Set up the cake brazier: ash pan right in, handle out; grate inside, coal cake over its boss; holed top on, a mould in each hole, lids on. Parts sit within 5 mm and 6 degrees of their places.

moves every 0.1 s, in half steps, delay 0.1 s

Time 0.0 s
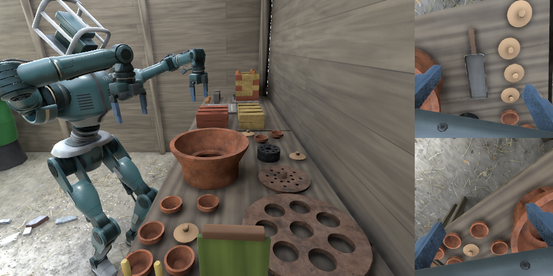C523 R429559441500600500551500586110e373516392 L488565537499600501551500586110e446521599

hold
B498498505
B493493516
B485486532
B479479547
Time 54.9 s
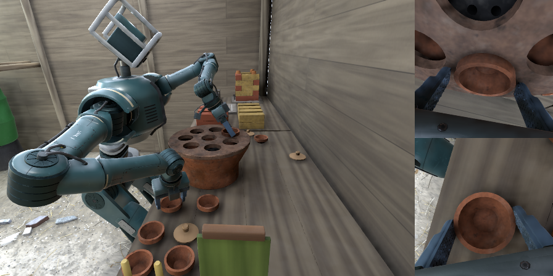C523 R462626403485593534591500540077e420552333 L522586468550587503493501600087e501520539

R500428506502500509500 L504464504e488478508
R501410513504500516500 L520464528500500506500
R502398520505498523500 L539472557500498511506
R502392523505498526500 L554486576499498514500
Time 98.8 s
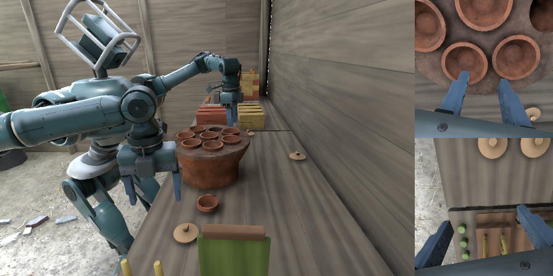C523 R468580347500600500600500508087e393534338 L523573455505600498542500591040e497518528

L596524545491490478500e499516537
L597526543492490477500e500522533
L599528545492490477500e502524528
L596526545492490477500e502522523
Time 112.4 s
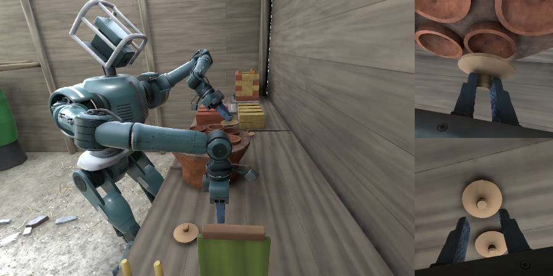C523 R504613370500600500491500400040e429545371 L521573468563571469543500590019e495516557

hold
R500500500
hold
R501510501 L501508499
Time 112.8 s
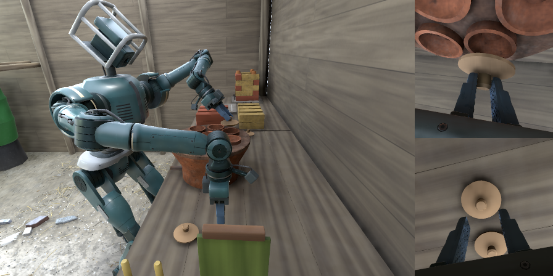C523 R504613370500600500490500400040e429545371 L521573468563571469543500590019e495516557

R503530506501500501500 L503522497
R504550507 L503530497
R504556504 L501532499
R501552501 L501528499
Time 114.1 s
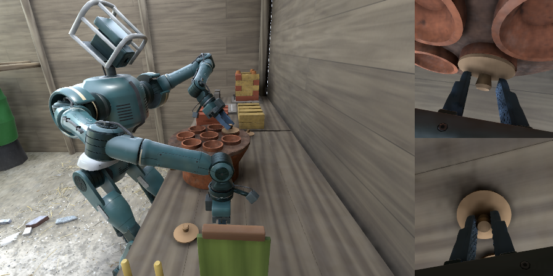C523 R505629371499600500490500400019e432554374 L522581467563571469544500590035e498520555

R498462507 L499476501e493484504
R495442515 L497468500e490480504
R490424531 L511466512503500503500e488486522
R484416548 L534468537505500509500e481498545
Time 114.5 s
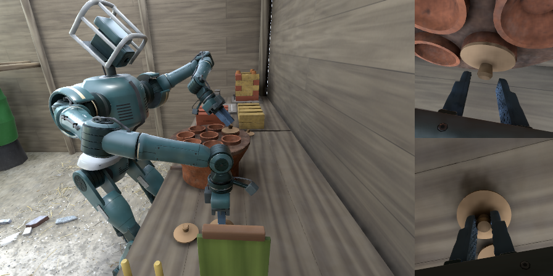C523 R505621372500600500490500400019e431549373 L522577467563571469544500590035e496518556

R479412560e479442489 L550482560508498514505e481510562
R478412564 L557502576509498519500e482522563
R478414564 L556522584511498520500e482530560
R478416567 L550534587509496519500e484536553
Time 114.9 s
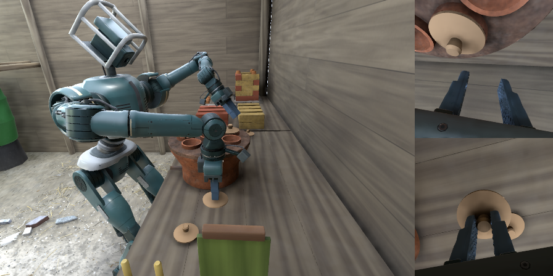C523 R500603384500600500490500400019e426537370 L531573479556579474543500590040e492520567

R478416567 L542542587509496519500e484536548
R477416570 L533548589511498520500e483534543
R476426574 L525550592511498520500e480534543
R473438582 L516550594509496519500e477534543
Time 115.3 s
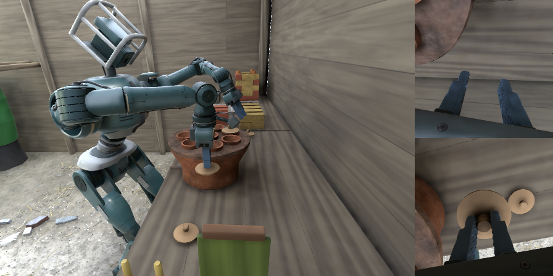C523 R495584398500600500490500400019e424528371 L540582498544588480541500591040e488527578

R469456594 L505550594509496519500e476542544
R466474599 L496550593509498519500e473546544
R466486602 L486550594509498522500
R466492602 L478548594509496522500
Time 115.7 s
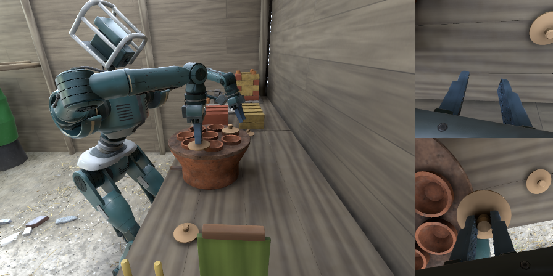C523 R489574418500600500490500400019e426520375 L541593518530594487539500592040e483536588

R465496603 L468546592511498520500
R466498605 L460546589509498519500
R468500603 L454544586508496520500
R466500602 L450544584509496522500
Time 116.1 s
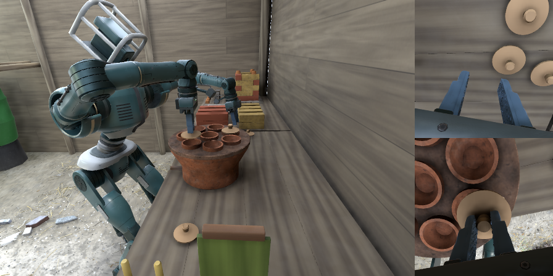C523 R481573440500600500490500400019e431516383 L535603538516599493538500593040e474544596

R468502595 L452542575509498519500
R473506580 L457540559508500514500
R484508553 L472528537504500510500
R493504522 L488514517
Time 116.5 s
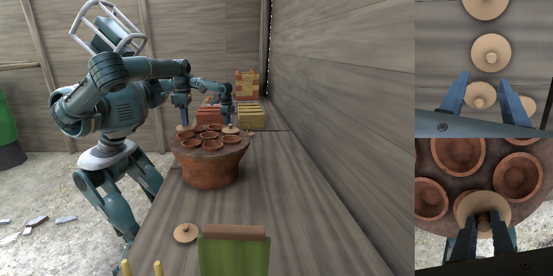C523 R474574460500600500490500400019e437513394 L524612554502600499536500593040e465550602

R498500504 L497502503
hold
hold
hold
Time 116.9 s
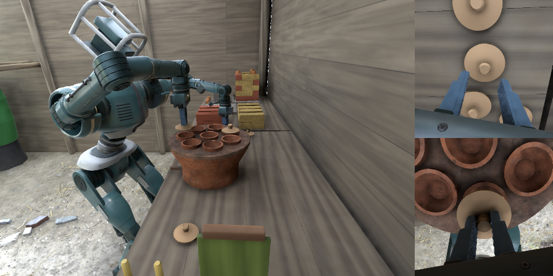C523 R473574463500600500490500400019e438513396 L522614556500600499536500593040e464551603

hold
L501500499
hold
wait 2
R501512499 L500520500
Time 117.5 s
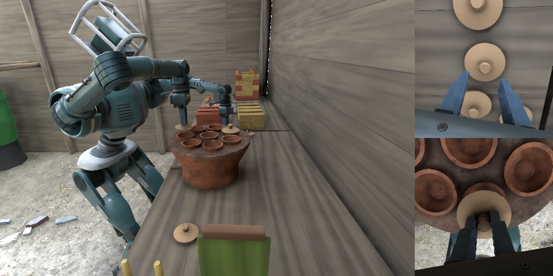C523 R473574463500600500490500400019e438513396 L523614556500600499536500593040e464551603

R503526497 L500542503503498500500
R503532497 L500552503
R501528499 L500550500
R500520500 L500546500
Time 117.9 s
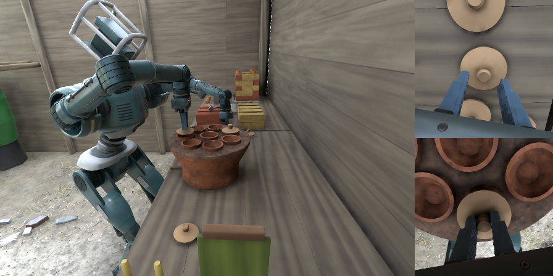C523 R473580463500600500490500400019e439515395 L523622556500600501535499594040e465551602

R500514500500500500516 L500536500499500499460
R500508500 L500520500
R499504499 L500506500500500500500
hold
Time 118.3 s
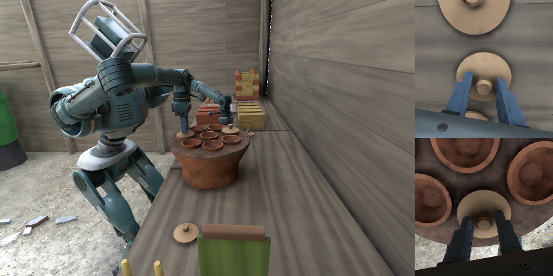C523 R473582463500600500490500400034e440516395 L523629556500600500535500594027e467550601

L500500500
hold
L500498500
R500492500e496488504 L500490500
R500482500e493484504 L500474497
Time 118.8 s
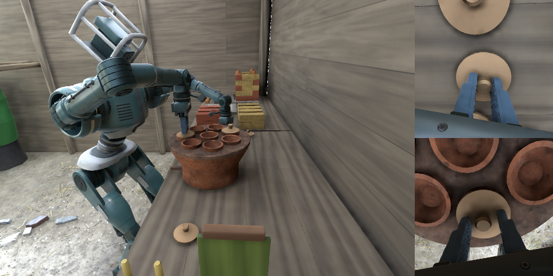C523 R473583463500600500490500400035e440517395 L522629556500600501535499594019e467550601

R500470500e493486504 L498452489
R500464494 L494434476
R501466463 L489424456500502500500
R503472429500500500505 L485422437500504500500
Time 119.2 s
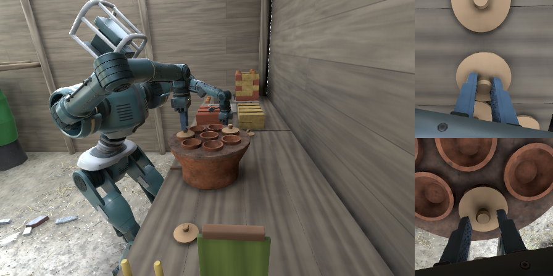C523 R473577462499600500490500400035e438513395 L522619554500600500535500594019e466551602

R502490405 L483422426
R503506394 L482424424500502500500
R501516390 L482426424499504501500
R501520390 L482426424
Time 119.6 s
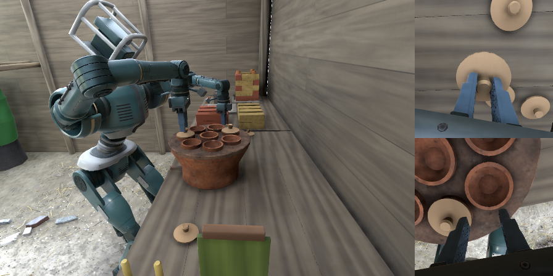C523 R474574444500600500490500400040e429515382 L519602539501600501537499593019e472546598

R503522391 L482426424500502500500
R504524393 L482426424500502500500
R503532394e451524458 L482430421500504500500
R504540398 L482436419
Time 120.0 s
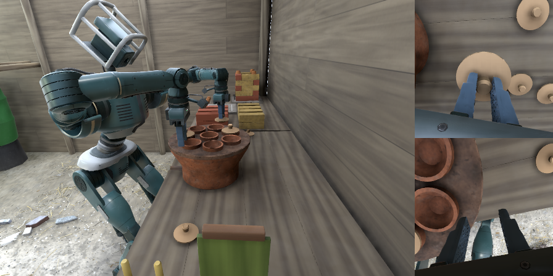C523 R475579420500600500490500400040e418522369 L515586523500600501539499592019e482538589

R504552404 L479448410499502501500
R504564410 L477462404499504501500
R503568412499502499500 L476476400
R503570415 L477488401500504500500
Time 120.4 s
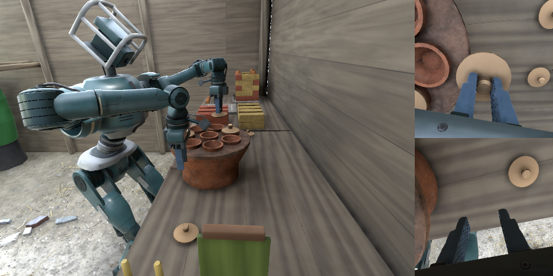C523 R476590399499600500490500400040e410529362 L511575503500600501541499591019e491529575

R502570417 L479500413
R503572418 L484506430
R503564432 L492506461
R501554450 L498502489
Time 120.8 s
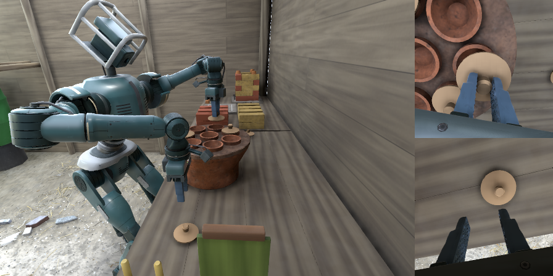C523 R477606380500600500490500401040e405538358 L506574484500600501543499590019e498524558

R501530475
R500510492
hold
hold
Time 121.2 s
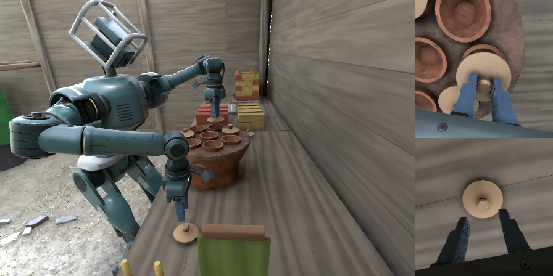C523 R477613373500600500490500401040e405541358 L506574483500600501543499590019e498524557

hold
R503520500 L500514500
R504542502e511508503 L497526500
R503556503 L497532500
R503552503 L499530501
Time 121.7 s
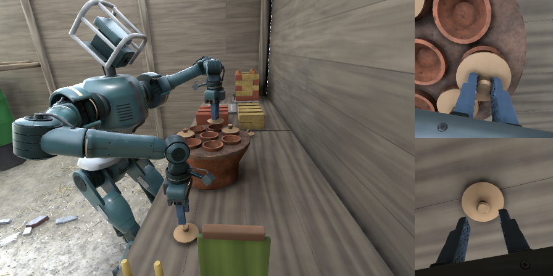C523 R477618374500600500490500401040e406543358 L506577483500600501543499590019e499525557

R501546501 L500522500
R501536499500500500460 L500514500500500500516
R500522500 L500508500
L500504500
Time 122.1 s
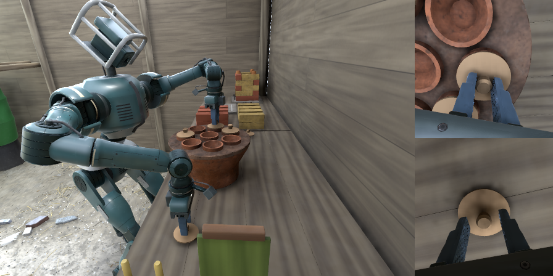C523 R478628374500600500490500401040e408547359 L506582483500600501543499590025e499527558

R500502500 L500502500
hold
hold
R500498500 L500498500
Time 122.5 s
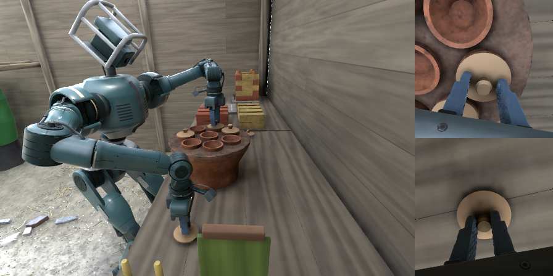C523 R478629374500600500490500401019e408547359 L506583483500600501543499590035e499527557

R500490500 L500492500
R500474503 L500482500e496486501
R501452510 L500470500
R502434520 L497464506500502500500
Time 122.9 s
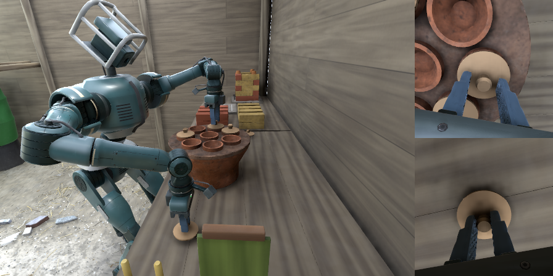C523 R478625374500600500490500401019e408546358 L506580483500600501543499590035e499526558

R501424537 L489466535501504504500
R502416552 L479474566503504506505
R503414562 L473492588504504510500
R502418564 L469514596505504512500
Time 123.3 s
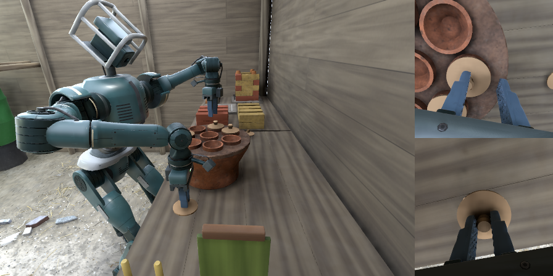C523 R478608383500600500490500401019e407539359 L502574492497600502545500589040e496525564

R503420565e514456515 L471532598507506510500
R504418567 L472544597507506510500
R503418565 L472550594508506512500
R503422568 L472552591508506512500
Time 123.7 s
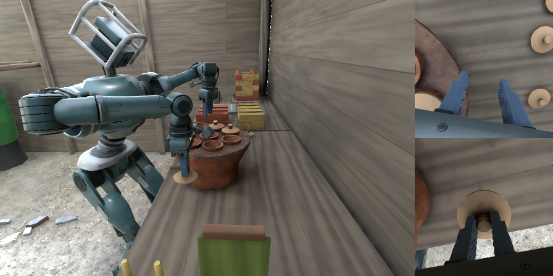C523 R479590397500600499489499401019e411531362 L496581513489599506549500587040e488533581

R503430574 L471552589507506510500
R504440584 L470552591507506510500
R505458591 L472552591507506510500
R506474598e545468546 L474552590507506510500
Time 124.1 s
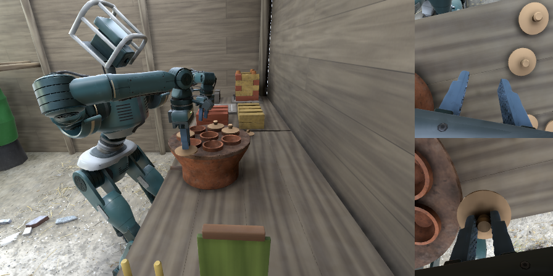C523 R479576414500600500489500401019e417523368 L489592533482598511553500585040e476544596

R506486601 L472552591508506512500
R506494598 L472552591507504510500
R507502587 L472552591508504509500e417538531
R504506567 L473552585508506509500e423528525
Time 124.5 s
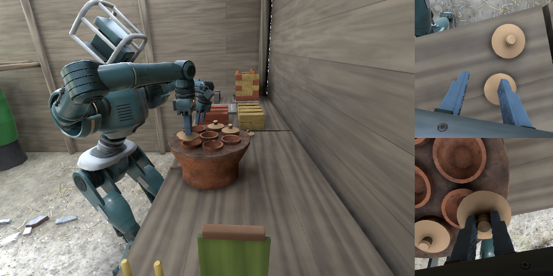C523 R480574435500600500490499401019e427517379 L483604553474595516556501583040e458552606

R501506537 L476548571507506507500e440502517
R500502511 L481540556505504506500e457484512
R500498500 L490520531e479490503
L498506510e494496500
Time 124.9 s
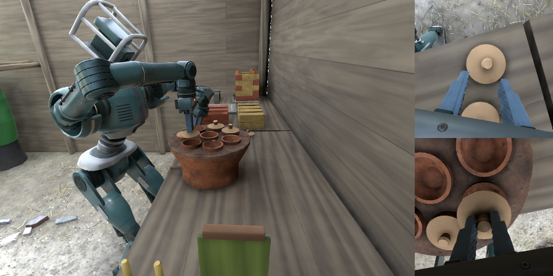C523 R480574442500600500489500401019e432516384 L478613567469593521559501581040e444554610

hold
hold
R501512499 L496518504
R501526499 L488538511
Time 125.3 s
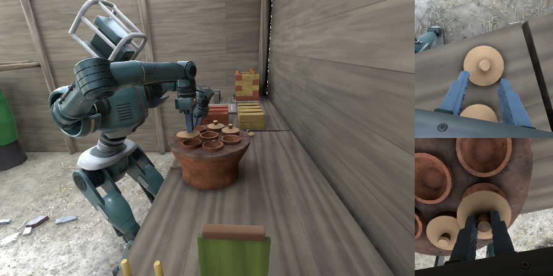C523 R480575442500600500490500401019e432516384 L478614567470593521559500581040e443554610

R501532499 L482546513501500501500
R500530497 L484546512
R500522497 L487540509
R500514500500500500516 L490532507501500499460
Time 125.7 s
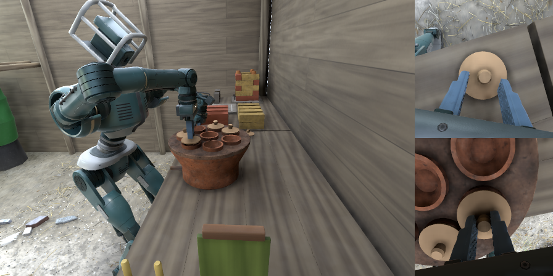C523 R481581442500600500490500401019e433519383 L475624570469593522559500581040e442553610

R500508500 L494518505
R500506500 L497508503
hold
hold
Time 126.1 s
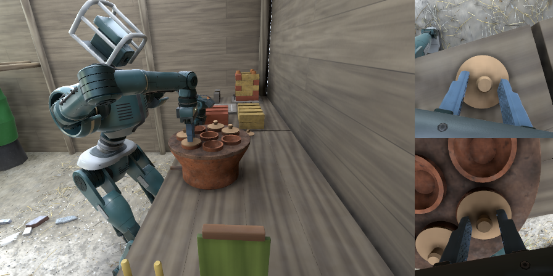C523 R481583442500600500490500401035e433520383 L473627571470593523559500581040e441552610

hold
R500498500 L501498499
R500490500 L500488500
R500480500 L500474497
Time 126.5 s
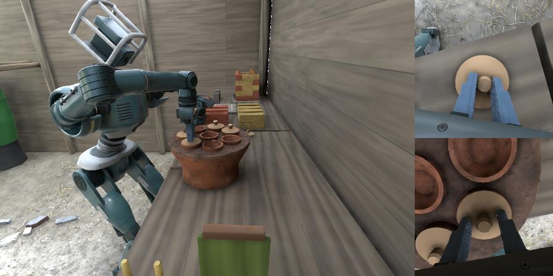C523 R481583442500600500490500401035e433520383 L474627571470593523559499581019e441552610

R500472500 L501454486500498500500e493512501
R496464496 L503438470
R483460470 L505430446499496501500
R465462442500500500540 L507430425499494501500
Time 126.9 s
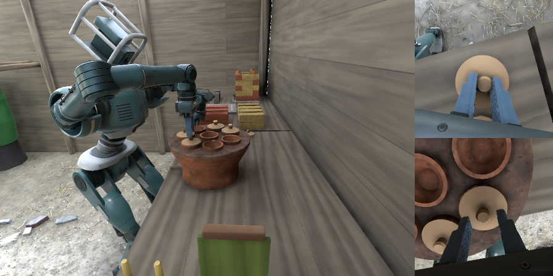C523 R480576441500600500490500401035e432518383 L474616566470593522558499582019e441554610

R452478419500500500540 L508434414
R447492407500500500540 L509438413500496500500
R444506404500500500540e412516437 L508438411500494500500
R444514404500500500540 L508438411500494500500
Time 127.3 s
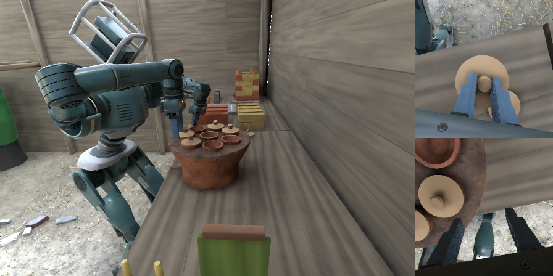C523 R470572423500600500489500401061e418518371 L476602548469593521555499584019e458551606

R443518406500500500540 L511438411499494501500
R443522406500500503535 L511438411499494501500
R446524406 L509438413499494501500
R447522407 L509438413500494500500e568450426
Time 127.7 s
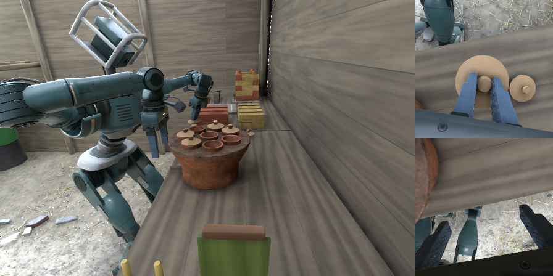C523 R458576402500600500490500401097e398525359 L478589529468593520551500586019e478545593

R454520420500500500500 L509442410500494500500
R463516436 L508444408500496500500
R480510464 L509452404499496501500
L512462401499494501500
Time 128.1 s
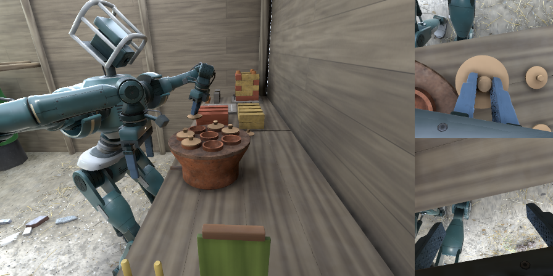C523 R449580386500600500489500401110e381532355 L480576509467593519548499588019e492534576

R500500500 L512476399500494500500
L510490398500496500500e528476406
L509504410499496499500e519482417
L507512431499496499500
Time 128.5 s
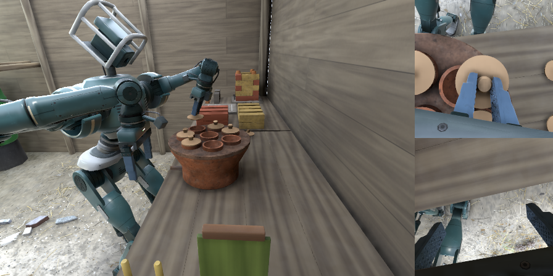C523 R449580385500600500489500401110e380533355 L483572487466592518545499589019e500528555

L504512463
L503506489
hold
hold
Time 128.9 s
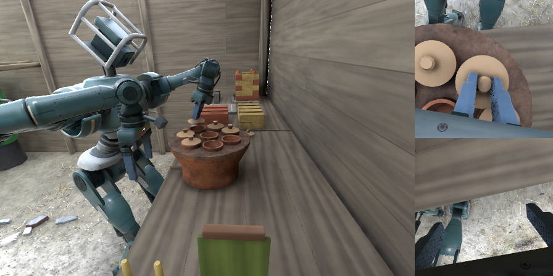C523 R449580385500600500489500401110e380533355 L484573480466593517544499590019e502527546

hold
hold
hold
L500500503
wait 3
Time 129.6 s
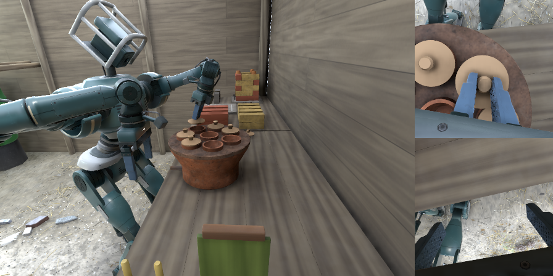C523 R449580386500600500489500401110e380533355 L484574481466593517544500590019e502527546

L500514500
L500526500
L500532500
L500530500
